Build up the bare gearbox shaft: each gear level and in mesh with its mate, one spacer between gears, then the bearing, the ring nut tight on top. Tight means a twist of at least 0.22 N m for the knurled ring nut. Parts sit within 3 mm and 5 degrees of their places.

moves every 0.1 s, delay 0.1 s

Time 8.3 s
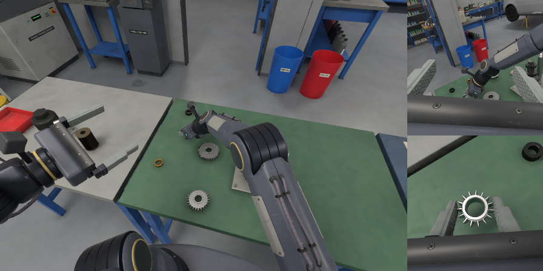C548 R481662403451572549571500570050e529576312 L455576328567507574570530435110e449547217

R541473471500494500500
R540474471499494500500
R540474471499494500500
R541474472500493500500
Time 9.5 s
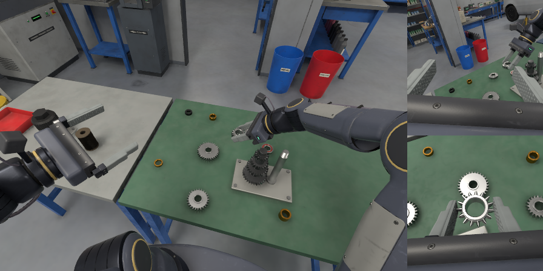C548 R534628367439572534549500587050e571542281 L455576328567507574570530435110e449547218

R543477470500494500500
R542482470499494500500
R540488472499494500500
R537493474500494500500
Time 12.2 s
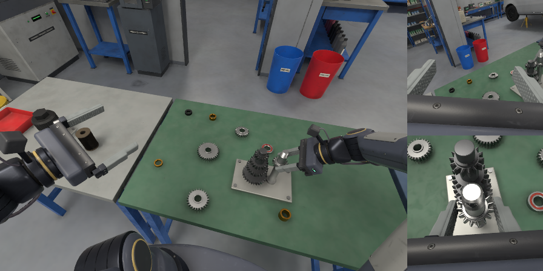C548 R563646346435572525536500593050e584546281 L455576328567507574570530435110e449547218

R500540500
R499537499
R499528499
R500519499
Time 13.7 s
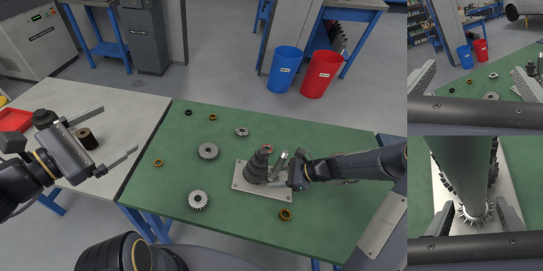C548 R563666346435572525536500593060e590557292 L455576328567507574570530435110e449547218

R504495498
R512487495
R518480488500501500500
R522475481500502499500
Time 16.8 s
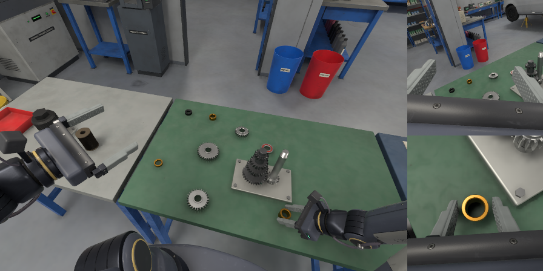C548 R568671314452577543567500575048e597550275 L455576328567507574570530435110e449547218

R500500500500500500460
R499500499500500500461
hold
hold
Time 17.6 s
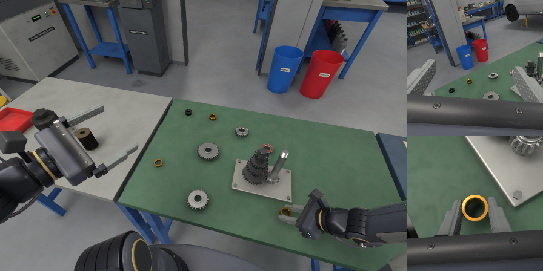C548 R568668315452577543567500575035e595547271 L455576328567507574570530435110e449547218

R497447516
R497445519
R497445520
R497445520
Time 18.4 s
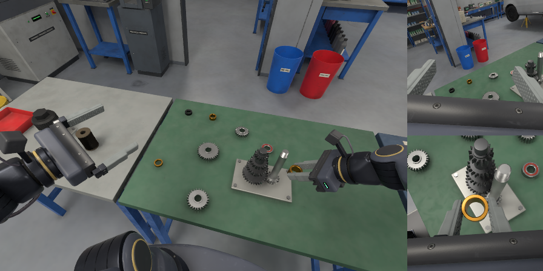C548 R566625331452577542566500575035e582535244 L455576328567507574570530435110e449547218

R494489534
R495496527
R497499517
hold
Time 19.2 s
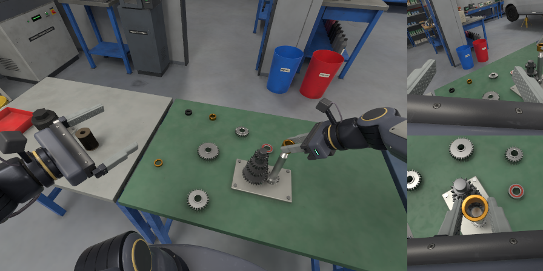C548 R563618347451576542566500575035e580535255 L455576328567507574570530435110e449547218

R501513499
R501517499
R500518500
R500520499
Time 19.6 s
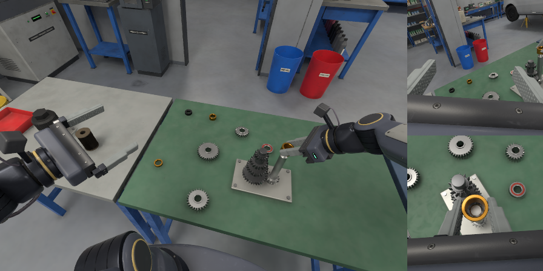C548 R564624347451576542566500575035e580536259 L455576328567507574570530435110e449547218

R500523499
R500530499
R500537500
R500540500
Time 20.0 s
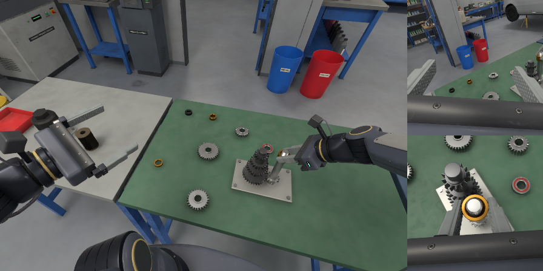C548 R563636347451576542566500575035e582539267 L455576328567507574570530435110e449547218

R500541499
R500539499
R500536499
R500527499
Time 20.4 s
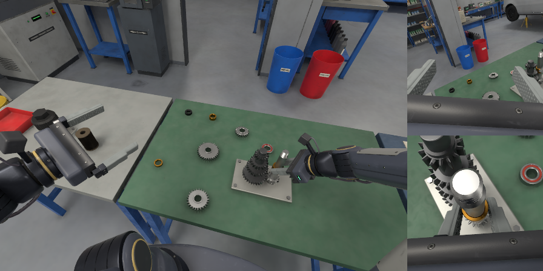C548 R563651347451576542566500575035e586544275 L455576328567507574570530435110e449547218

R500517499
R500508499
hold
hold
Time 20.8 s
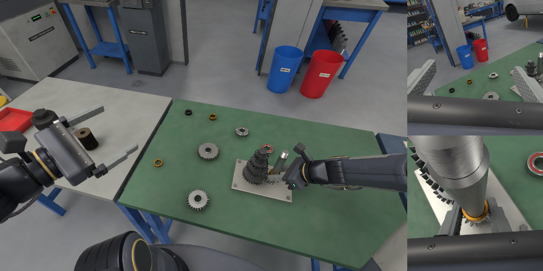C548 R564660347451576542566500575035e590549281 L455576328567507574570530435110e449547218

hold
R500500499500500500510
hold
hold
hold
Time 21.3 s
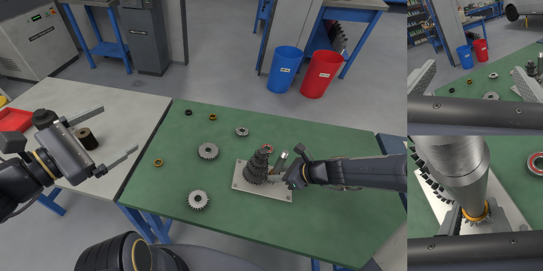C548 R564660347451576542566500575045e590549281 L455576328567507574570530435110e449547218

hold
R499499500
R503494497
R510485490
R521477489
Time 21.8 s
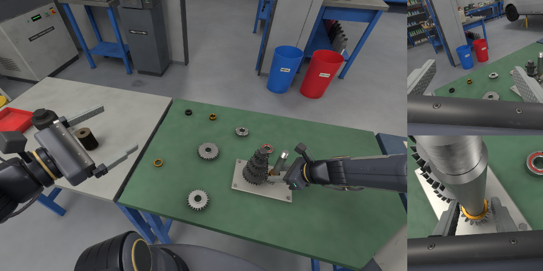C548 R565658346451576542566500575045e590548280 L455576328567507574570530435110e449547218

R532471495
R537475510
R535486528
R529495544499500499540
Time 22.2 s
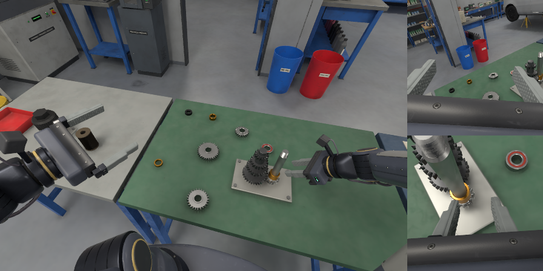C548 R578648347451576543566500575045e589544273 L455576328567507574570530435110e449547218

R518500551499500499540
R505503553500501499540
R492505552501501500540e490522537
R479507549501501500528
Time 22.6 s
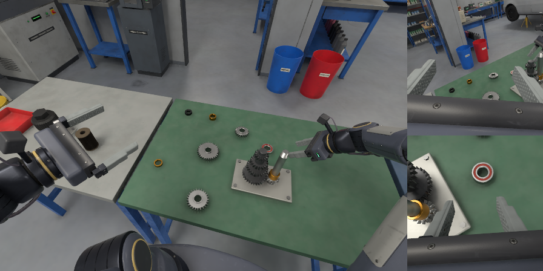C548 R584649368452577542566500575067e589552287 L455576328566507574570530435110e449547218

R470509546
R464511542
R460512538
R459511535
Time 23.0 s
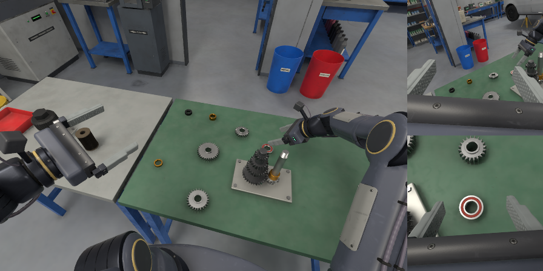C548 R572653387452577542566501575088e582561301 L455576328566507574570530435110e449547218

R458511533
R461510530500501499500
R465509527
R473507521
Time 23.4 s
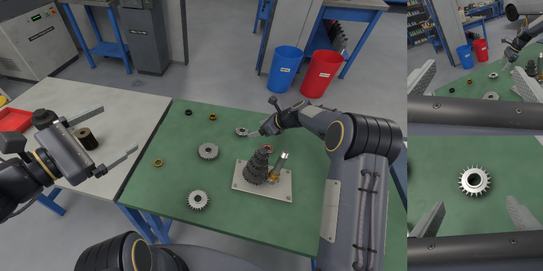C548 R555658402453578541567500575088e572570311 L455576328566507574570530435110e449547217

R481506515
R488503509
hold
hold
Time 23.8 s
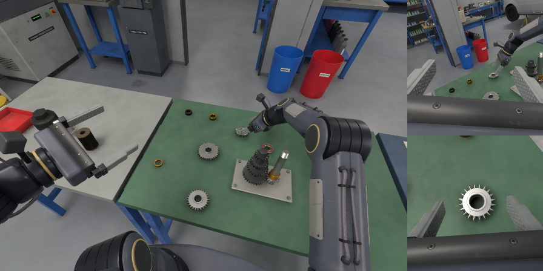C548 R547661408453578542567500574088e566576316 L455576328567507574570530435110e449547217

hold
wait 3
R501498499
hold
hold
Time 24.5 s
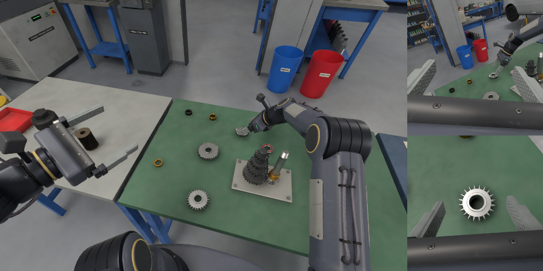C548 R548660408453578542567500574088e566576315 L455576328567507574570530435110e449547218

hold
R497507502500503500490
R494515506500505500500
R493520507500506500500
R494521506500505500500
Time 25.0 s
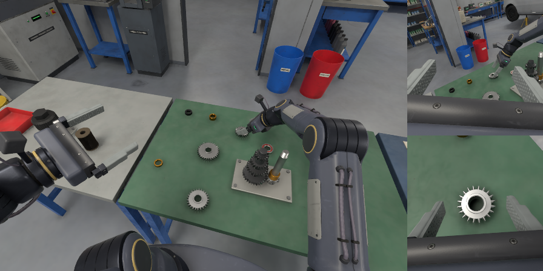C548 R546663409455578543569500572088e565577317 L455576328567507574570530435110e449547218

R496519502501503500500
R499515500
R500507499
hold
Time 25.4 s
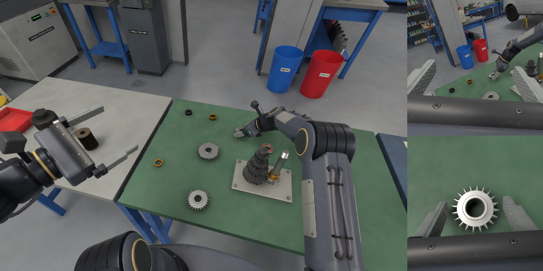C548 R545672411457578546573500568078e564583319 L455576328567507574570530435110e449547217

R500499499
hold
R500499499500500500460
R500499499500500500460
R500499499500500500460
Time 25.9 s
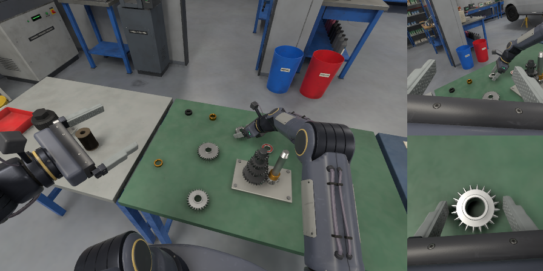C548 R544672411457578546573500568073e564583319 L455576328567507574570530435110e449547217

R501499499500500500460
R501499499500500500490
R501499499500500500490
R500497499500500500490
R501485498
R501470495
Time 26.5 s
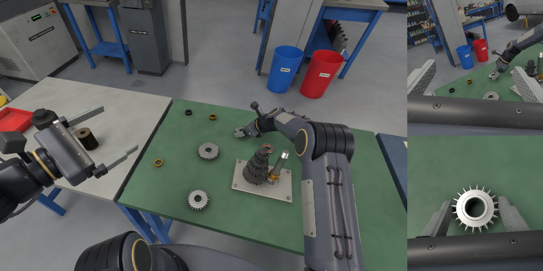C548 R545672411457578546573500569065e564583319 L455576328567507574570530435110e449547217

R504456486500498500500
R506450476500496500500
R509448471500496500500
R509449469500496500500
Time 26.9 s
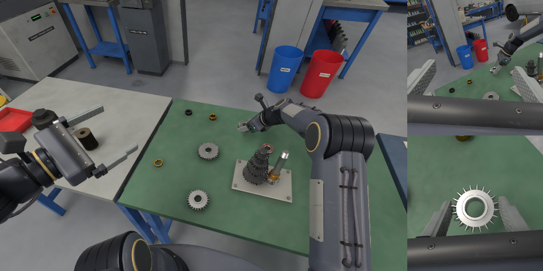C548 R546657405456578545571500570065e565570312 L455576327567507574570530435110e449547217

R510452467500495500500
R510454464500495500500
R512457459500495500500e507467464
R513461456500494501500
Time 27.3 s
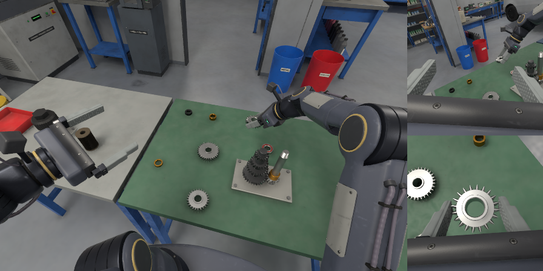C548 R550637392454578542567499574065e568554299 L455576328567507574570530435110e449547217

R514467452500494500500
R516473449499495500500
R516480446499495500500
R516485445500495500500
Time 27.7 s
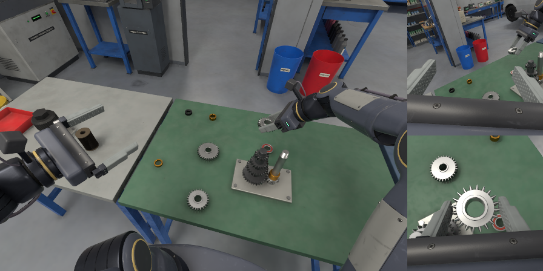C548 R557622370450578538561500579065e574540277 L455576328567507574570530435110e449547218

R515491450500495500500
R512496457499496500500
R510499467499497500500
R507500477500498500500
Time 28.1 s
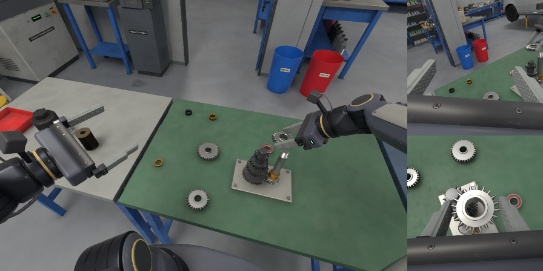C548 R562619351448578535556500583065e578536262 L455576328567507574570530435110e449547218

R504499488
hold
R500499499
hold
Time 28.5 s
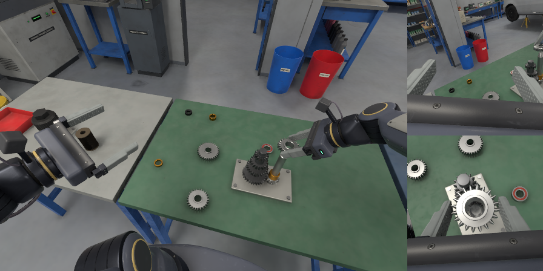C548 R564619346448578535555500584065e578536260 L455576328567507574570530435110e449547218

hold
hold
hold
R499499500
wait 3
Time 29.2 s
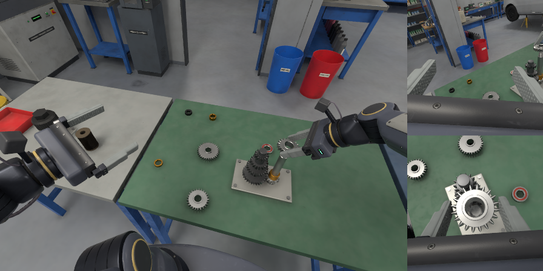C548 R563619347448578535555500584065e578536260 L455576328567507574570530435110e449547218

R500505499
R500512499500499500500
R500517499
R500519499
R500521499
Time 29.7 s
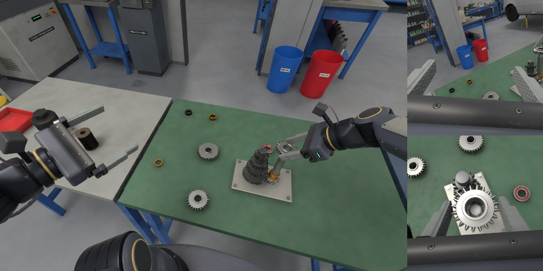C548 R563624347447578534554500584065e579536263 L455576328567507574570530435110e449547218

R500523499
R500529499
R500536499
R500539499
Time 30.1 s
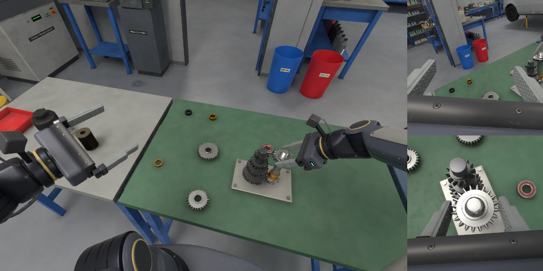C548 R563637347447578534554500584065e581540271 L455576328567507574570530435110e449547218

R500535499
R500526499
R500517499
R500512499
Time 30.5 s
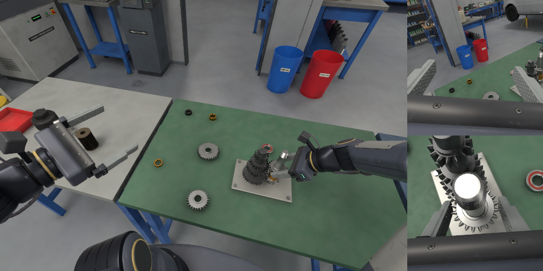C548 R563651347447578534554500584065e583545279 L455576328567507574570530435110e449547218

R500510499
R500506499
hold
hold
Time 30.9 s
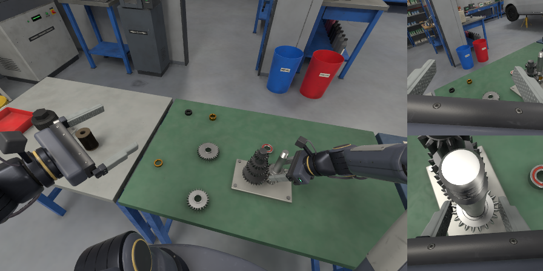C548 R563654347447578534554500584065e584546281 L455576328567507574570530435110e449547218

hold
R499500499500500500510
hold
hold
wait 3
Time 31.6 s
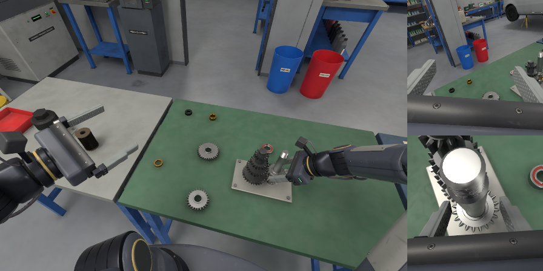C548 R563654346447578534554500584075e584546281 L455576328567507574570530435110e449547218

R505494497
R512486492
R513477483
R507471472
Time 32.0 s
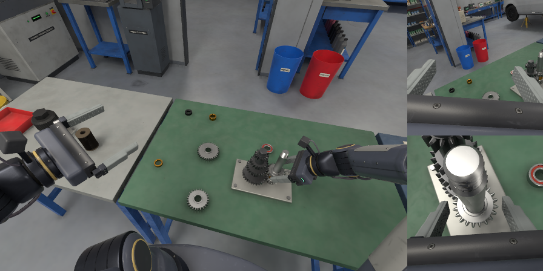C548 R567651344447578534554500584075e584543275 L455576328567507574570530435110e449547218

R492475466500501500500
R473485464
R459495469499501500483
R452499475
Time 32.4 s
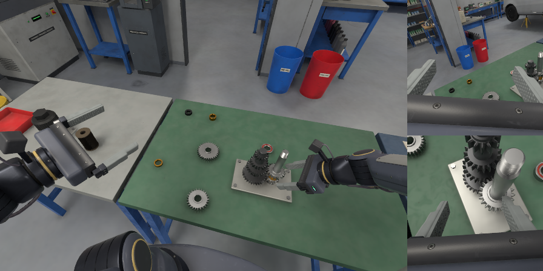C548 R560642331448578535555500583075e582537259 L455576328567507574570530435110e449547218

R448501482
R448503489500501500500
R446504497
R446506505
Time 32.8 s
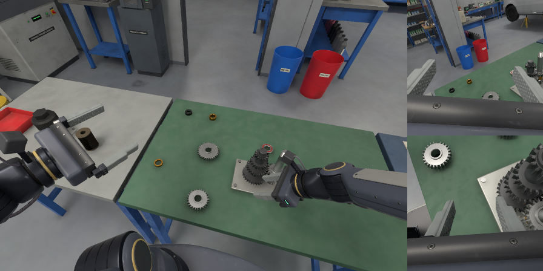C548 R539643324448578535556500583058e578535259 L455576328567507574570530435110e449547218

R447507512500501500500e480503531
R451508517
R450509522
R453509525500501500500
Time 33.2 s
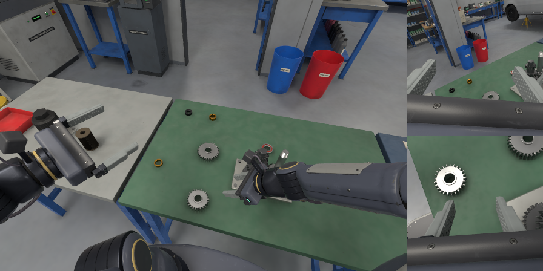C548 R519646329449578535557500582058e572536269 L455576328566507574570530435110e449547218

R454509527
R454509528
R454509529
R454508529501501500500
